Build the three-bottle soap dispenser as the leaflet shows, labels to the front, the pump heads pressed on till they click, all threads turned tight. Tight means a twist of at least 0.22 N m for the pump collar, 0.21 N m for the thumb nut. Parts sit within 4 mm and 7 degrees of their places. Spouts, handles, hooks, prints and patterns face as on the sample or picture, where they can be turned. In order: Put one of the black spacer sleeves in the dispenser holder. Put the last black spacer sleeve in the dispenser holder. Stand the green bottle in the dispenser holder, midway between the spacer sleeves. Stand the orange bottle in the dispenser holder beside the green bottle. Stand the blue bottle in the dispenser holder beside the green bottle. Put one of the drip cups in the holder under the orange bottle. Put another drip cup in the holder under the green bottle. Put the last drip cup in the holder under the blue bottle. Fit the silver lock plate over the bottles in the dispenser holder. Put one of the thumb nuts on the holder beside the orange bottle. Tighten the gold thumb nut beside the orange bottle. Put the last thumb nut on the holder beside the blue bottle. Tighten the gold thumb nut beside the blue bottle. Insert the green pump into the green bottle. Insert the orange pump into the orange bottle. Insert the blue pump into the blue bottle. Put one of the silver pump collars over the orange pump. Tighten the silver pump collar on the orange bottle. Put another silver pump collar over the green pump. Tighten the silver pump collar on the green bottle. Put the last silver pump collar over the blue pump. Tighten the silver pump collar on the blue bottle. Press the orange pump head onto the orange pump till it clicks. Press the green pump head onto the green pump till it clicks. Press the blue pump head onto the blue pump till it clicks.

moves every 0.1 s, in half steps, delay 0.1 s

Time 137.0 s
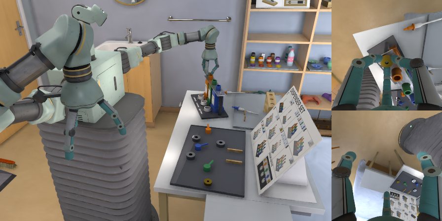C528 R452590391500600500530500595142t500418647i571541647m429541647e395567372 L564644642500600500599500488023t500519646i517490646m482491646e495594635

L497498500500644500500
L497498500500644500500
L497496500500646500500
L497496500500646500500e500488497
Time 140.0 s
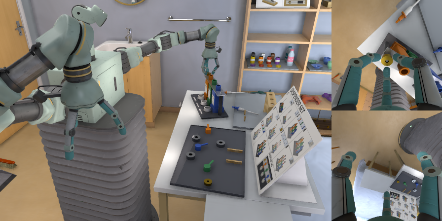C528 R452590391500600500530500595142t500418647i571541647m429541647e395567372 L564642642500600500599500485033t500525647i521488647m479488646e495594635

L498496499500356500500
L498496499500356500500
L498496499502356501500e503500495
L498496499502356501500
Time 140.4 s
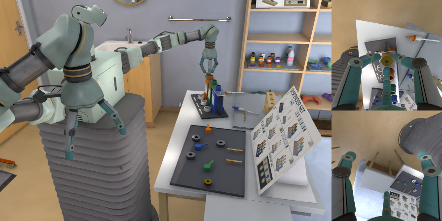C528 R452590391500600500530500595142t500418647i571541647m429541647e395567372 L564642642500600499577500563033t500525647i521488647m479488646e495595635

L497496500502356501500
L497498500500356500500
L496498499500356500500
L496498499500354500500
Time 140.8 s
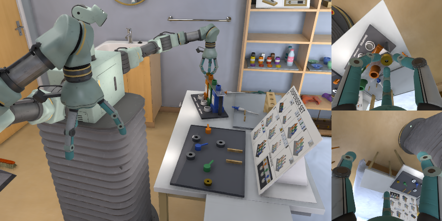C528 R452590391500600500530500595142t500418647i571541647m429541647e395567372 L564642642500600500505500600033t500525647i521488647m479488646e495595635

L497496498500354500500
L498496499500354500500
L498496499500356500500
L498498499500356500500
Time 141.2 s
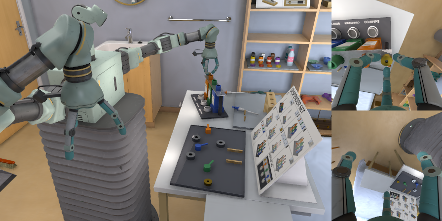C528 R452590391500600500530500595142t500418647i571541647m429541647e395567372 L564642642500600500429500570033t500525647i521488647m479488646e495597635

L497498500500356500500
L497498500500360500500t500495500i496502500m503501501
L497504500500386500500t500494500i495503500m504502501
L498508499500422500500t500494500m504502500
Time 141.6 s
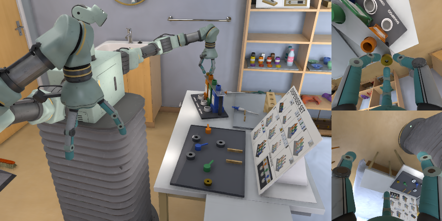C528 R452590391500600500530500595142t500418647i571541647m429541647e395567372 L564642642500600500400500496030t500523647i520489647m480488647e496598635

L498510499500472500500t500494500i495503500m505503500
L498504499500516500500t500496498i496502498m504503498
L498502499500568500500t500491496i489506495m510506495
L498500499500606500500t500487493i484510491m516509491
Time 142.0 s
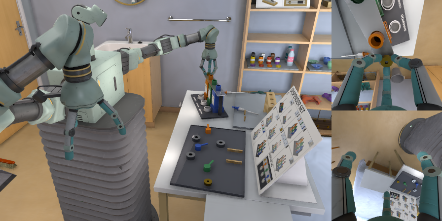C528 R452590391500600500530500595142t500418647i571541647m429541647e395567372 L564644642500600500402500480025t500520647i517489647m481490647e496599635

L497500500500632500500t500488494i486509492m515507492
L497498500500642500500t500487494i485510491m517507492
L498498499501646498500t500487494i484511491
L498498499501646498500t500488495i486510492m516506493
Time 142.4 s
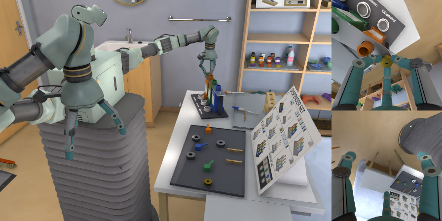C528 R452590391500600500530500595142t500418647i571541647m429541647e395567372 L564644642500600500414500551023t500519646i517490646m482491646e495598635

L498498499500646500500t500491496i489508494m512504495
L498498499500644500500t500490495i488509493m514505493
L498498499500644500500t500488495i486510492m516506493
L497498498500644500500t500489495i487509493m514505493
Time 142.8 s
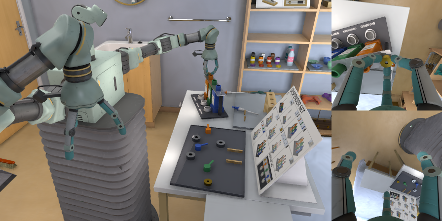C528 R452590391500600500530500595142t500418647i571541647m429541647e395567372 L564644642500600500481500598023t500519646i517490646m482491646e495597635

L497498498500646500500t500488495i486510492m515506493
L496498499500646500500t500487494i484511491m517507492
L496498499500644500500
L496498499500644500500
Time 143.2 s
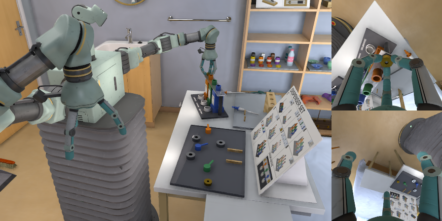C528 R452590391500600500530500595142t500418647i571541647m429541647e395567372 L564644642500600500560500580023t500519646i517490646m483491646e495596635

L496498499500644500500
L497498500500646500500
L497498500500644500500
L497498500500644500500
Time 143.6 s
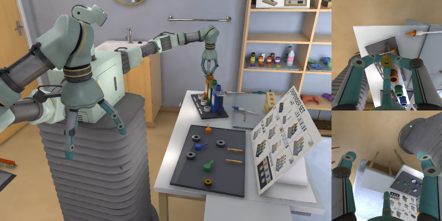C528 R452590391500600500530500595142t500418647i571541647m429541647e395567372 L564644642500600500600500509023t500519646i517491646m483491646e495595635

L497498500500644500500
L497498500500646500500t500489495i486509493m514505494
L497498500500646500500t500487495i485510492m516505493e500486497
L497498500500646500500t500489495i486509493m514505494
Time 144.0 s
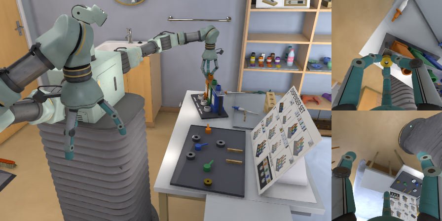C528 R452590391500600500530500595142t500418647i571541647m429541647e395567372 L564644642500600500573500432023t500519646i517490646m483490646e494594635

L497498500500644500500t500487494i485511491m516506492
L497498500500644500500i484511491m517507492
L497498500500644500500
L497498500498640499500t500490496i488508494m513505495
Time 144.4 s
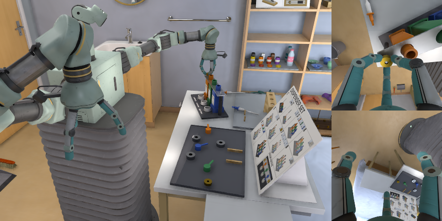C528 R452590391500600500530500595142t500418647i571541647m429541647e395567372 L564644642500600500499500400023t500519646i517491646m483490646e494592635

L499498502500614500500t500497498i496503498m504502498
L499498502500582500500t500501500i501500500m499500500
L498498499500546500500t500502500i502499500m498499500
L498498499t500503500i503498500m497498500
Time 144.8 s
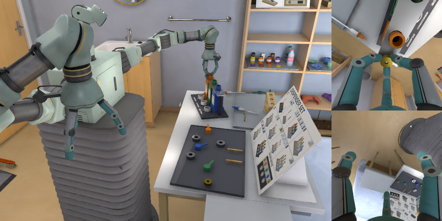C528 R452590391500600500530500595142t500418647i571541647m429541647e395567372 L564644642500600500440500420026t500521647i519490647m481490647e494592635

Lt500503500m498498500
hold
hold
Lt500501500
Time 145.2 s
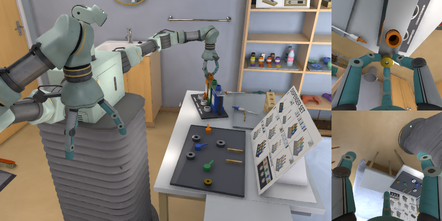C528 R452590391500600500530500595142t500418647i571541647m429541647e395567372 L564644642500600500436500423032t500524647i521488647m479488647e494592635

L498494499500490500500
L498488499500476500500
L498484499500446500500
L497486500500410500500
L497492500500378500500
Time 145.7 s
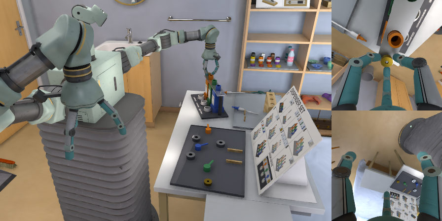C528 R452590391500600500530500595142t500418647i571541647m429541647e395567372 L564643642500600500451500413032t500524647i521488647m479488647e494591635

L496496499500362500500
L497496500500356500500
L497496500500356500500
L498498499500356500500
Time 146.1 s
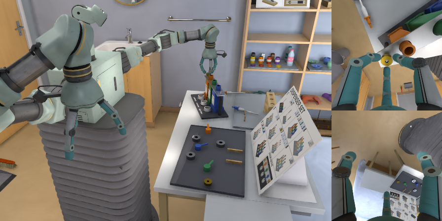C528 R452590391500600500530500595142t500418647i571541647m429541647e395567372 L564643642500600500526500404032t500524647i521488647m479488647e494592635

L497498498500356500500
L497498498502356501500
L497496500500356500500
L498496499500356500500
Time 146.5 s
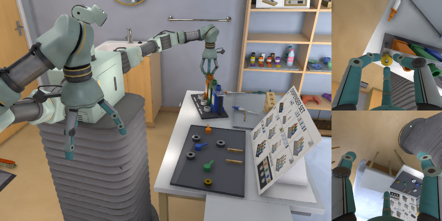C528 R452590391500600500530500595142t500418647i571541647m429541647e395567372 L564643642500600500589500455032t500524647i521488647m479488647e495593635

L498496499500354500500
L498496499500354500500
L497496500500356500500
L496498499500356500500
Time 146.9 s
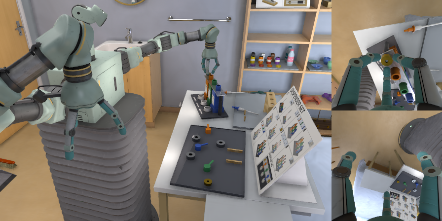C528 R452590391500600500530500595142t500418647i571541647m429541647e395567372 L564643642500600500593500536032t500524647i521488647m479488647e495595635

L496498499500356500500
L498498499500356500500
L498496499500356500500
L498496499500354500500
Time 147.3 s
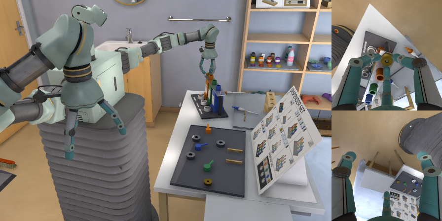C528 R452590391500600500530500595142t500418647i571541647m429541647e395567372 L564643642500600500536500593032t500524647i521488647m479488647e495596635

L498496499500354500500
L498498499500356500500e506500495
L498498499500356500500
L497496500500356500500
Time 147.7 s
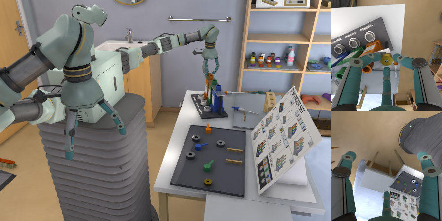C528 R452590391500600500530500595142t500418647i571541647m429541647e395567372 L564643642500600500454500589032t500524647i521488647m479488647e495596635

L496496499500354500500
L496496499500356500500
L498498499500356500500
L498500499500372500500t500495500i495502500m505502500
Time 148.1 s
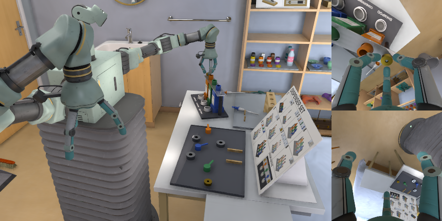C528 R452590391500600500530500595142t500418647i571541647m429541647e395567372 L564643642500600500403500526032t500524647i521488647m479488647e495598635

L497508500500400500500
L496510499500446500500t500495500i495502500m505502500
L497508500500492500500t500499500i495503500m500501500
L498502499500542500500t500496499i495503498m505503498
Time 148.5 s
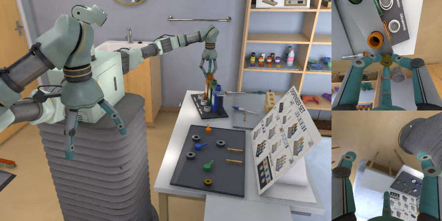C528 R452590391500600500530500595142t500418647i571541647m429541647e395567372 L564644642500600500404500473026t500521647i518489647m482489647e495599635

L498500499500588500500t500491496i489507494m511507494
L498500499500622500500t500486493i484510490m518509490
L497498500500640500500
L497498500498644499500i485511491m518507491
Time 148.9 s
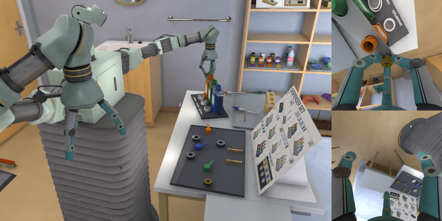C528 R452590391500600500530500595142t500418647i571541647m429541647e395567372 L564644642500600500403500522023t500519646i516490646m482491646e495598635

L498498499500644500500
L498498499500644500500
L498496499500646500500
L498496499500646500500
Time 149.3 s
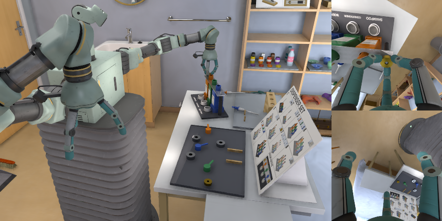C528 R452590391500600500530500595142t500418647i571541647m429541647e395567372 L564644642500600500451500587023t500519646i516490646m483491646e495597635

L498496499500646500500
L497498498500644500500
L496498499500644500500m518506492
L496498499500644500500
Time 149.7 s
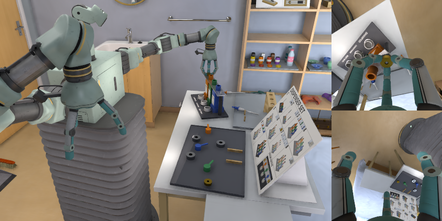C528 R452590391500600500530500595142t500418647i571541647m429541647e395567372 L564645642500600500532500595023t500519646i517490646m483491646e495596635

L497496500498644499500
L497498500498646499500
L497498500500646500500
L497498500501646498500
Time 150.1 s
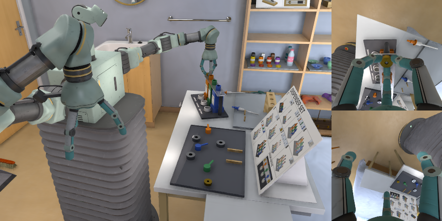C528 R452590391500600500530500595142t500418647i571541647m429541647e395567372 L564645642500600499592500539023t500519646i517490646m483490646e495595635

L497498500501644498500
L497496500500644500500
L497498500500644500500
L497498500500644500500
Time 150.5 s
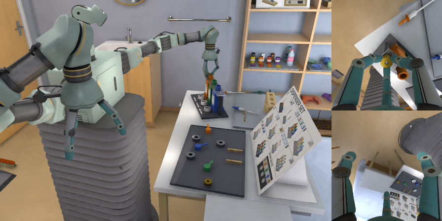C528 R452590391500600500530500595142t500418647i571541647m429541647e395567372 L564645642500600500591500458023t500519646i517490646m483490646e495594635

L497498500500646500500
L497498500500646500500t500488495i485512491m518505492
L497498500500646500500
L497498500500644500500
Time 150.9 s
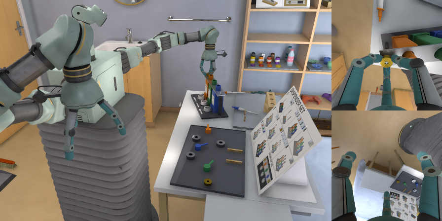C528 R452590391500600500530500595142t500418647i571541647m429541647e395567372 L564645642500600500529500404023t500519646i517490646m483490646e494593635

L500498500500644500500
L500498500500628500500t500494498i491505496m509503497
L500498500500598500500t500499500i499500500m499500500
L498498499500562500500t500501500i501499500m498499500
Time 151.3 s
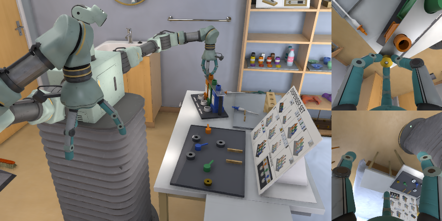C528 R452590391500600500530500595142t500418647i571541647m429541647e395567372 L564645642500600500453500412023t500520646i518491647m484490646e494593635

L498498499500532500500t500503500i502499500m498498500
Li503499500m498498500
Lt500502500
hold
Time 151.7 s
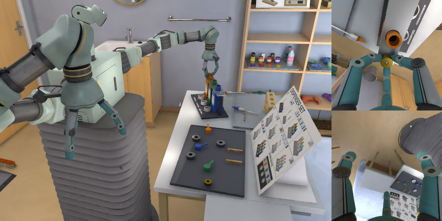C528 R452590391500600500530500595142t500418647i571541647m429541647e395567372 L564645642500600500436500423030t500523647i520489647m480488647e494593635

Li501499500
L497494500500496500500t500501500m499500500
L498490499498484499500
L498484499498464499500t500501500
L498484499500430500500
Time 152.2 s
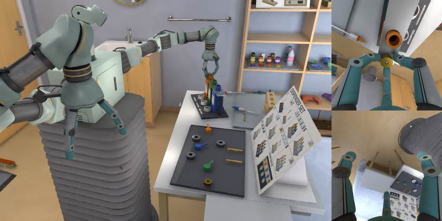C528 R452590391500600500530500595142t500418647i571541647m429541647e395567372 L564644642500600500439500421032t500524647i521488647m479488647e494592635

L497488500500398500500
L498494499500378500500e505496496
L497498500500368500500
L497496500500366500500
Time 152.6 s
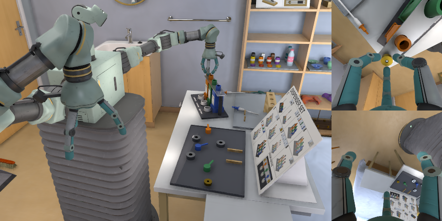C528 R452590391500600500530500595142t500418647i571541647m429541647e395567372 L564643642500600500492500400033t500524647i521488647m479488647e494592635

L497498498500366500500
L497498498500366500500
L497498498500366500500
L497496500500366500500
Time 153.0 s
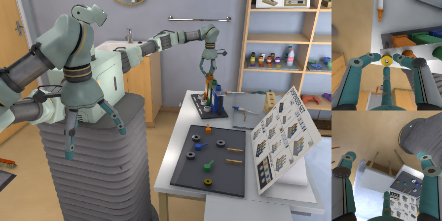C528 R452590391500600500530500595142t500418647i571541647m429541647e395567372 L564643642500600500564500423033t500524647i521488647m479488647e495593635

L497496500500370500500t500495500i496502500m504502500
L497502500500392500500i495503500m505503500
L498510499500424500500t500495500i495503500
L498510499500472500500t500495500i495503500m505503500
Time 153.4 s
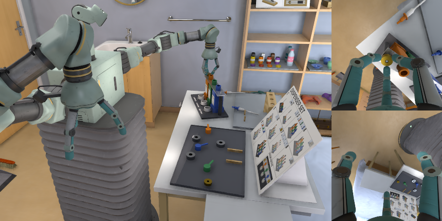C528 R452590391500600500530500595142t500418647i571541647m429541647e395567372 L564643642500600500599500483026t500521647i519490647m482489647e495594635

L498506499500516500500t500495498i493503497m506504497
L498502499500564500500t500490495i487507493m512508493
L498500499500602500500t500486493i482510489m517511489
L498500499500626500500i484510490m517510490
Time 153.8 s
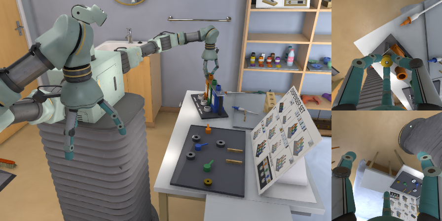C528 R452590391500600500530500595142t500418647i571541647m429541647e395567372 L564644642500600500596500473023t500520647i517489647m483490647e495594635

L498498499500634500500t500487494i485511491m516509491
L498498499500636500500
L498498499500634500500
L498498499498634499500
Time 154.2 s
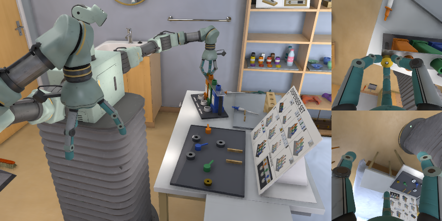C528 R452590391500600500530500595142t500418647i571541647m429541647e395567372 L564645642499600500551500414023t500519646i516490646m483490646e495593635

L498498499498634499500
L497498500500636497500
L497498500501630498500t500490496i489509494m512508494
L497498500501608498500t500497498i496503498m504503498
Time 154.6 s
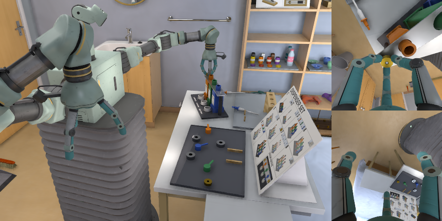C528 R452590391500600500530500595142t500418647i571541647m429541647e395567372 L564645642500600499476499403023t500519646i516490646m483490646e494593635

L498498499500578500500t500501500i501500500m499499500
L498498499500544500500t500502500i502499500m498499500
Lt500503500i503498500m498498500
Lt500503500m498498500
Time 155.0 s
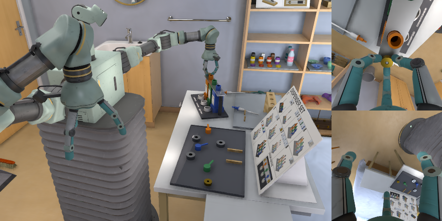C528 R452590391500600500530500595142t500418647i571541647m429541647e395567372 L564645642500600500437500423027t500522647i518488647m481489647e494592635

hold
Li501500500
Li501500500m499500500
L496494499500492500500
L496486499500476500500t500501500
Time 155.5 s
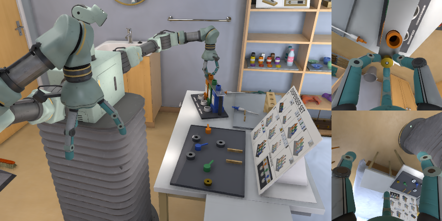C528 R452590391500600500530500595142t500418647i571541647m429541647e395567372 L564645642500600500436500423032t500524647i521487647m479488647e494592635

L497484500500446500500
L498486499500410500500
L498492499500380500500
L498496499500364500500
